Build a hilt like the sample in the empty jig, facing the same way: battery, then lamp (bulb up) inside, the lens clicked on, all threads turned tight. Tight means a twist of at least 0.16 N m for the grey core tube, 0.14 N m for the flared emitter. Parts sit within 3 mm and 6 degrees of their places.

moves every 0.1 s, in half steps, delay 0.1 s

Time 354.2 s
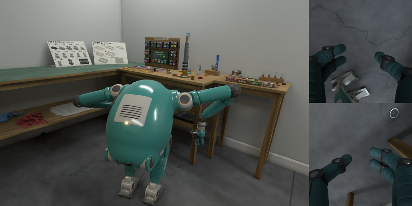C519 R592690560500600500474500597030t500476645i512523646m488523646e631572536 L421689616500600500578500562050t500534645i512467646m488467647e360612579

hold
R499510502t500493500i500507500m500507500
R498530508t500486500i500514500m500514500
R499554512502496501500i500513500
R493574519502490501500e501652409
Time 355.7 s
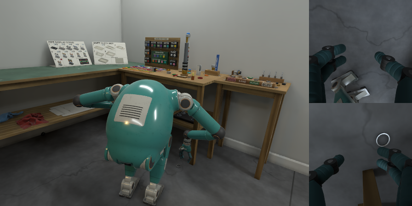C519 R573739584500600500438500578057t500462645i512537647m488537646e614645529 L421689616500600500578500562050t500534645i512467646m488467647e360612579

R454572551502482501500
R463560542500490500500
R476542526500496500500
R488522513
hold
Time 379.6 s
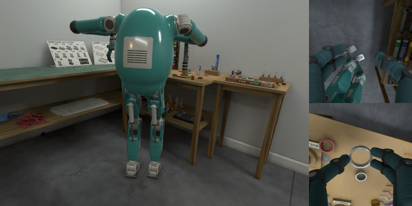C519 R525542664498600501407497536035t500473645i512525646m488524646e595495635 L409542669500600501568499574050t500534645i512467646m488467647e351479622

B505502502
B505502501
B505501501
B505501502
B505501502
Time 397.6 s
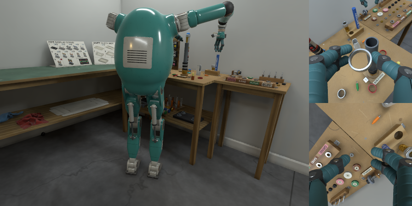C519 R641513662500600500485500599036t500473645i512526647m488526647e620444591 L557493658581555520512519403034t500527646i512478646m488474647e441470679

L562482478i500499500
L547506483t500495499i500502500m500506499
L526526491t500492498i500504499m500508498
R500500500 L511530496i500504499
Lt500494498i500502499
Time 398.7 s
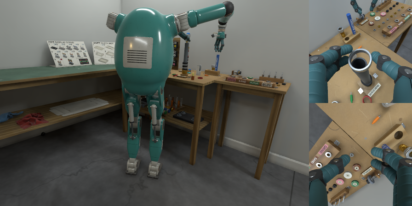C519 R641513662500600500485500599036t500473645i512526647m488526647e620444591 L569494654581554520512519403034t500527646i512478646m488473647e456469675

L498514506t500497499i500499500
L497510503t500495499i500501500m500506499
Lt500492498i500503499m500508498
L500500500m500509498
Lm500508498
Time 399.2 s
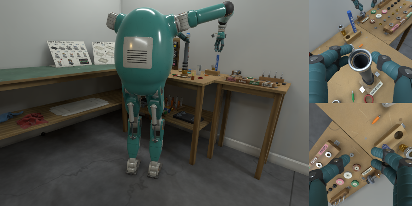C519 R641513662500600500485500599036t500473645i512526647m488526647e620444591 L568496655581555521511520403032t500526645i512479646m488474647e455471675

Lt500495499i500500501m500507498
L500502500t500497500i500498501m500506499
L501504499
L501508499t500498499i500498500m500505499
L500508500t500498499i500498500
L500508500m500504499
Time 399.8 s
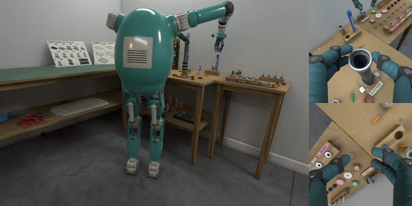C519 R641513662500600500485500599036t500473645i512526647m488526647e620444591 L568497655581555521511520403034t500527646i512478646m488474647e455471675

L500508500t500497499m500505499
L500508500t500493499i500502500m500507499
L500508500t500491498i500504499m500509498
L500506500i500504499m500510498
L500504500t500494499i500502500m500508498
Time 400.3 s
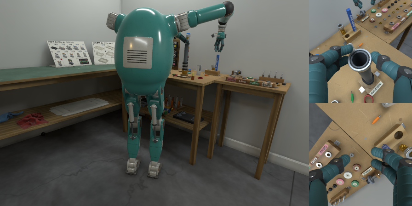C519 R641513662500600500485500599036t500473645i512526647m488526647e620444591 L568499655581555521511520403032t500525645i512480646m488473647e455473675

Lt500496499i500499500m500507498
Lt500498500i500497501m500506499
hold
Lt500499500i500497501m500505499
Lm500504499
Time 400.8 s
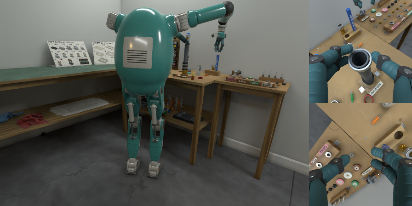C519 R641513662500600500485500599036t500473645i512526647m488526647e620444591 L568500655581555521511520403033t500527646i512479646m488474647e455473675

hold
Li500499500
hold
Li500499500
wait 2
L500502500m500503499
L500506503
L500510503
L500510503
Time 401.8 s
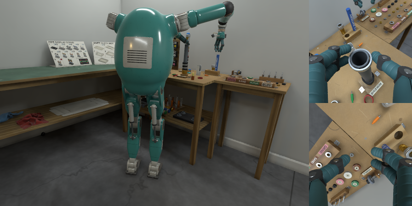C519 R641513662500600500485500599036t500473645i512526647m488526647e620444591 L568501655581555521511520403035t500527646i512476647m488473647e455473675

L500510500
L500510500
L500510500
L500510500
L500510500
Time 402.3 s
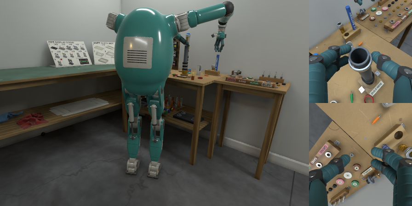C519 R641513662500600500485500599036t500473645i512526647m488526647e620444591 L568503655581555521511520403035t500527646i512476647m488473647e455475675

L500510500
L500510500
L500510500
L500506500
L500502500
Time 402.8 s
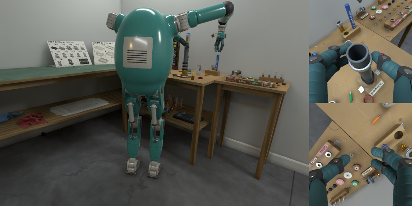C519 R641513662500600500485500599036t500473645i512526647m488526647e620444591 L568506655581555521511520403035t500527646i512476647m488473647e455477675

hold
hold
L500520500
L500540500
L500554500
L500558500
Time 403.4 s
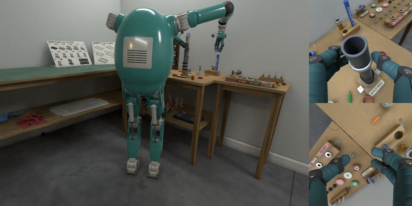C519 R641513662500600500485500599036t500473645i512526647m488526647e620444591 L568512655581555521511520403035t500527646i512476647m488473647e454480675

L500560500e500534494
L500560500
L500560500
L499558501
L500552500
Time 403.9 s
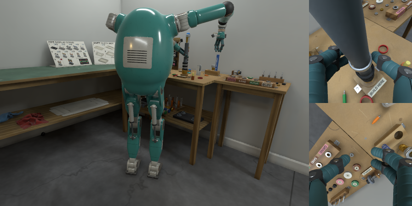C519 R641513662500600500485500599036t500473645i512526647m488526647e620444591 L568528655581555521512520403035t500527646i512476647m488473647e454490673

L500544500
L500534500
L500522500t500499499m500502500
L500512500t500499500m500501500
Lt500501500i500499500m500499500
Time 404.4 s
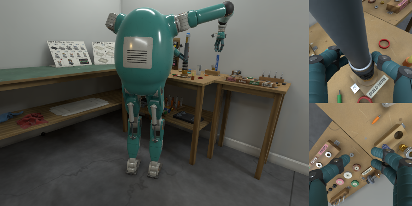C519 R641513662500600500485500599036t500473645i512526647m488526647e620444591 L568537655581555521512520403036t500527646i512476647m488473647e453498671

Lt500502500i500497500m500498500
Lt500504500i500496500m500496500
Lt500505500i500495500m500495500
Lt500505500i500493500
hold
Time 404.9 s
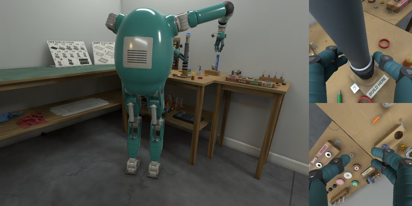C519 R641513662500600500485500599036t500473645i512526647m488526647e620444591 L568537655581555521512520403044t500532646i512472647m488469647e453498671

hold
hold
L497500500
L485496502501508501500
L470492503501516501500
L455486506500526500500
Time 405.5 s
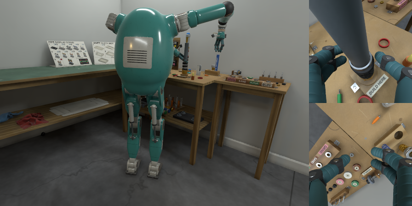C519 R641513662500600500485500599036t500473645i512526647m488526647e620444591 L567537655581555520510521403050t500534646i512467647m488467647e452497671

L444484506500534500500
L445482508500534500500
L452484506500528500500
L458490505499516501500
L457494510e462466507
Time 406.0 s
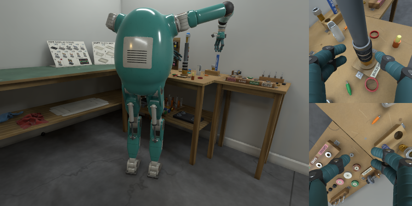C519 R641513662500600500485500599036t500473645i512526647m488526647e620444591 L554532656584555498484521404050t500534646i512467647m488467647e437483678

L436496515500496506500e445472505
L415492521504488511500e428470503
L405492523504480517500e429466499
L406490521503476521500
L413490519500474524500
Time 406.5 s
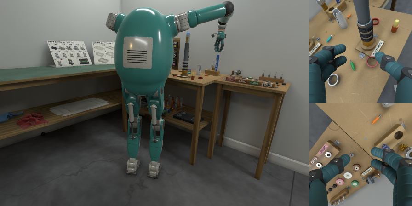C519 R641513662500600500485500599036t500473645i512526647m488526647e620444591 L535531661579561504488521403050t500534646i512467647m488467647e421474679

L418492521499472526500
L419492519497470524500
L419492519497470524500
L420492520494472524500e472448489
L420492520492472525500
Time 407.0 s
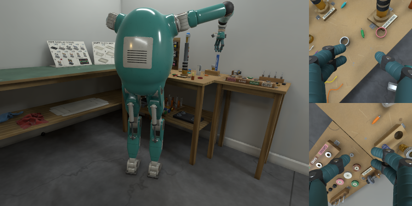C519 R641513662500600500485500599036t500473645i512526647m488526647e620444591 L512529666560577521509520402050t500534646i512467647m488467647e409464677

L422492519490472523500
L422494519489472522500
L423494520489470522500
L423494520487470521500e468464479
L423492520486472519500
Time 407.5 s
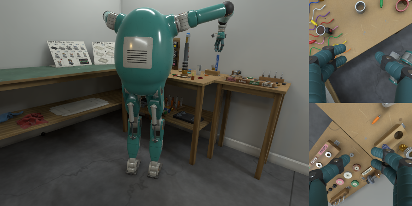C519 R641513662500600500485500599036t500473645i512526647m488526647e620444591 L490527671537589526531515406050t500534646i512467647m488467647e400453673

L423492520484472518500
L423494520484470518500
L425494522483470517500
L425494522481470515500
L425494522481470512500
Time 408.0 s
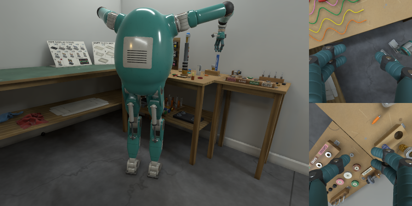C519 R641513662500600500485500599036t500473645i512526647m488526647e620444591 L469526676515597519553508416050t500534646i512467647m488467647e390447666

L423494520481470512500e466490472
L419494522481472512500e463490470
L411492525484474509500e455496463
L404494524486478506500e451500456
L419496519490486505500
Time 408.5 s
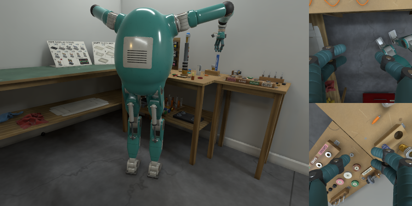C519 R641513662500600500485500599036t500473645i512526647m488526647e620444591 L447524682502600504573501432050t500534646i512467647m488467647e379445657

L443496513
L472500507
L492498503
L501498501500500500500
hold
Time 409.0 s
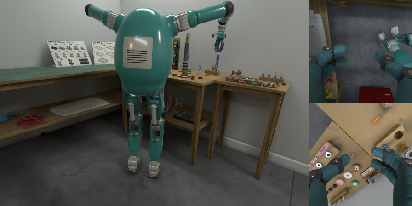C519 R641513662500600500485500599036t500473645i512526647m488526647e620444591 L435523685500600500577500436050t500534646i512467647m488467647e372445651

L500500500
B503495500
B508487500
B513479500
B515474500
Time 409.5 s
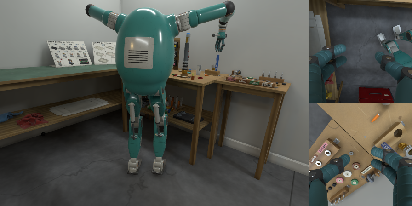C519 R644512663501600500485500599036t500473645i512526647m488526647e623444592 L437523686501600500577500437050t500534646i512467647m488467647e374445652

B514475500
B511481500
B506490500
hold
hold
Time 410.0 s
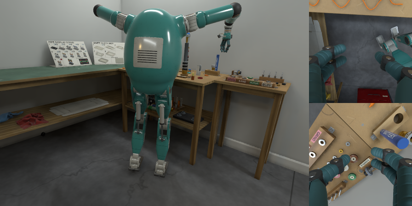C519 R656513667500600500485500599036t500473645i512526647m488526647e634444596 L450523690500600500577500436050t500534646i512467647m488467647e386445656

hold
hold
hold
hold
hold
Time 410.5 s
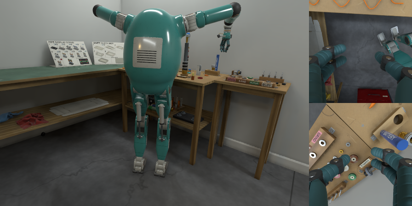C519 R655513667500600500485500599036t500473645i512526647m488526647e634444596 L449523690500600500577500436050t500534646i512467647m488467647e386445656

R495498517t500499500i500501500m500501500
R491496537
R485494562
R481492576
R481496576
